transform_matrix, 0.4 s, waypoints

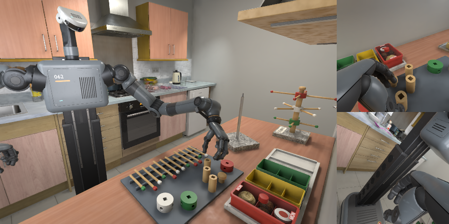R 232 -302 64, -15 12 -98, -76 62 19, 22, tips 17 28 124, 25 66 125, 6 66 125, -13 40 67. L 602 446 93, 5 -47 -88, -100 -10 -1, 47, tips 17 -16 123, 26 -78 125, 6 -79 124, -13 -40 66. Base. Camera 1064 -26 474, -83 47 -30, 50 87 0
right matrix: -0.632 -0.761 -0.147 0.232 -0.775 0.620 0.124 -0.302 -0.003 0.192 -0.981 0.064; gripper: 0.022; thumb: 0.017 0.028 0.124; index: 0.025 0.066 0.125; middle: 0.006 0.066 0.125; ring: -0.013 0.040 0.067
left matrix: 0.083 -0.995 0.052 0.602 -0.879 -0.098 -0.466 0.446 0.469 -0.007 -0.883 0.093; gripper: 0.047; thumb: 0.017 -0.016 0.123; index: 0.026 -0.078 0.125; middle: 0.006 -0.079 0.124; ring: -0.013 -0.040 0.066
base: 0.000 0.000 0.000

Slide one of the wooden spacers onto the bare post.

right matrix: -0.631 -0.762 -0.146 0.232 -0.775 0.619 0.124 -0.302 -0.004 0.192 -0.981 0.064; thumb: 0.017 0.027 0.123; index: 0.025 0.066 0.124; middle: 0.006 0.066 0.124; ring: -0.013 0.041 0.067
left matrix: 0.083 -0.995 0.052 0.602 -0.879 -0.098 -0.466 0.434 0.469 -0.007 -0.883 0.065; gripper: 0.034; thumb: 0.017 -0.021 0.123; index: 0.026 -0.071 0.125; middle: 0.006 -0.071 0.124
